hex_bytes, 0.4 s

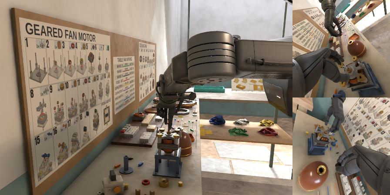R 138 251 1057, -5 100 -3, -84 -6 -54, 8, tips 13 30 104, 19 51 105, 5 50 105, -9 36 47, -18 35 43. L 86 264 872, 0 100 7, 5 7 -100, 38, tips 13 -14 105, 20 -64 105, 5 -64 106, -8 -33 56, -18 -33 50. Camera 453, 0 18 98, 100 0 0

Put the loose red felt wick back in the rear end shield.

800800800800800800FFF8008008008008008008008008008008008008008008005E2A4884A7CA8038DE876800800800800800800800800800800800800800800800
